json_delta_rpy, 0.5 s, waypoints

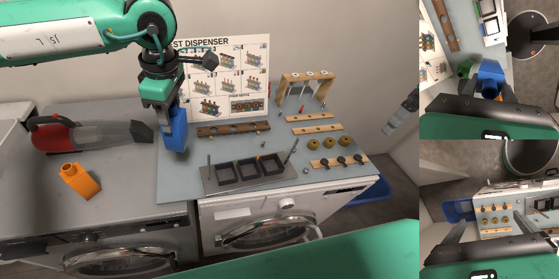R 350 -536 244, 0 0 -100, 0 100 0, 110. L 473 4 254, 0 0 -100, -91 41 0, 50. Base. Camera 130 -17 567, 64 -13 -76, -20 -98 0

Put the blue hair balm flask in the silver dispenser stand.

{"right": {"position": {"x": 0.1, "y": 0.0, "z": 0.1}, "rotation": {"roll": 0.0, "pitch": -0.1, "yaw": 0.0}}, "left": {"position": {"x": -32.2, "y": -85.8, "z": 17.9}, "rotation": {"roll": -0.2, "pitch": 0.0, "yaw": -44.0}, "grip": 0.35}}
